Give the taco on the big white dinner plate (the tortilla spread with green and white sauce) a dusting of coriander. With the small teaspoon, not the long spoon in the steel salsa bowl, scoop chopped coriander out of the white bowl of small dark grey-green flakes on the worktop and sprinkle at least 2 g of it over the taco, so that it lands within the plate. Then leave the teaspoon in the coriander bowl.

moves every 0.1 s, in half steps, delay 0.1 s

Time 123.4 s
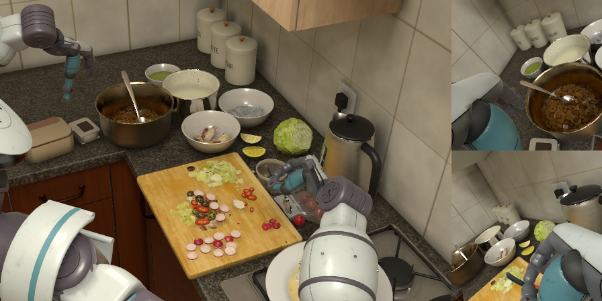C537 R535733538425555538546502589000t525548633i528566635m508555585e538733384 L407729628500600500466500406119t522514652i530370654m506370654e288711592

R469504610494514490500e546458580
R473504611494516490500
R475504612494516490500
R475504612495514493500
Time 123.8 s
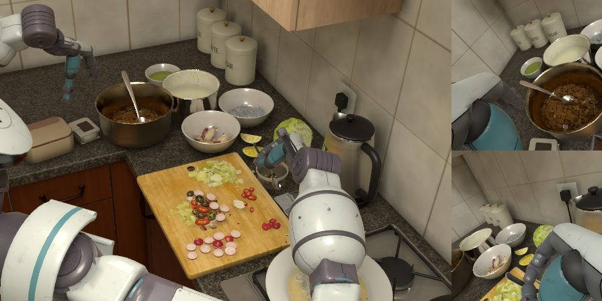C537 R529734561433561541554504584000t525548633i528566635m508555585e548723401 L407729628500600500466500406119t522514652i530370654m506370654e288711592

R477504611495514493500
R479506612495514493500
R481506613495514493500e519458612
R483504614495516493500e515456616
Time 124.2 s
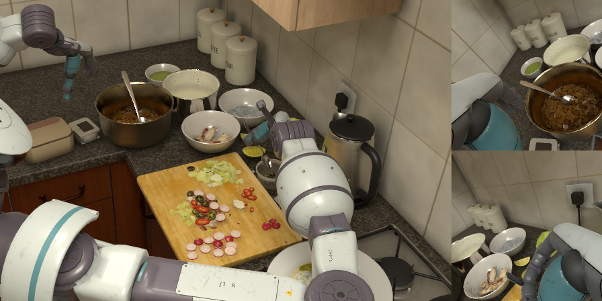C537 R524736584439566543561505579000t525548633i528566635m508555585e555715423 L407729628500600500466500406119t522514652i530370654m506370654e288711592

R483502612495516493500e508456617
R483504612494514495500
R487504614495514496500
R487506614495514496500
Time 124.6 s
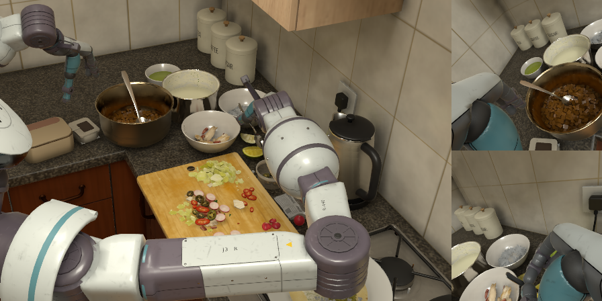C537 R521737608445570545568507573000t525548633i528566635m508555585e557706448 L407729628500600500466500406119t522514652i530370654m506370654e288711592

R487506614495514496500e481468622
R489504615495514497500e475464617
R490502613495514497500
R492504614495514496500
